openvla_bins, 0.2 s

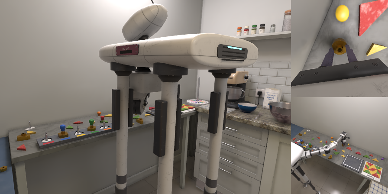R -183 106 1656, -3 98 19, 100 4 -7, 38. Base. Camera 1320, 2 -98 -19

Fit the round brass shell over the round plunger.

128 129 128 128 128 128 6 128 128 128
